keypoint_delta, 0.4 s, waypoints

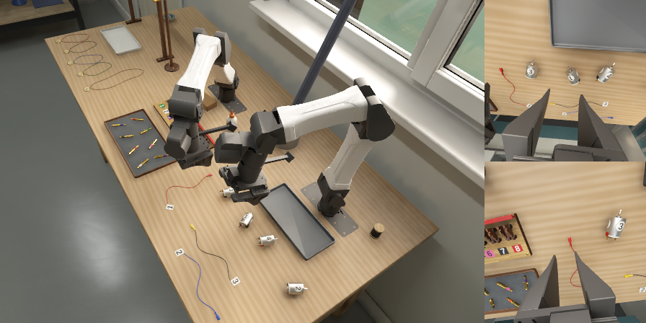R -60 820 714, 5 100 3, 55 -1 -84, 32. L 75 780 561, -20 98 -7, 41 2 -91, 52. Camera 890, 5 75 66, 100 -6 0

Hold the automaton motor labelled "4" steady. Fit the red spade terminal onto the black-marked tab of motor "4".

R512525486500501497498500495 L559524441474494495486494500
